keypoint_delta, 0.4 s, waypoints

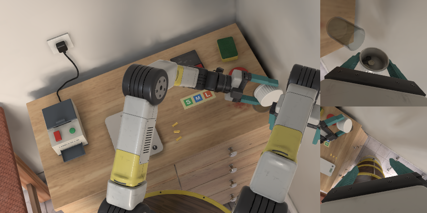R 203 1272 605, 0 100 0, 91 0 -42, 110. L 176 1505 869, 94 31 -12, 33 -92 22, 88. Camera 1653, -12 87 49, 99 13 0

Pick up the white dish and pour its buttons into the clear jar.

R500500500 L496507506496497508513474492
